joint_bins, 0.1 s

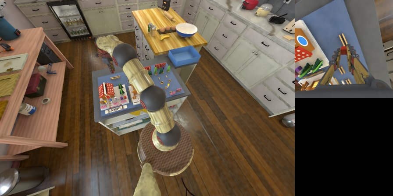R joints 2 41 16 55 0 64 130, 804 -19 136, 4 0 -100, 74 -67 2, 18. Torso joints 222. Base. Camera 34 151 836, 39 -31 -87, -62 -79 0

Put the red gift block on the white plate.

131 114 134 142 128 121 121 0 128 128 128 128
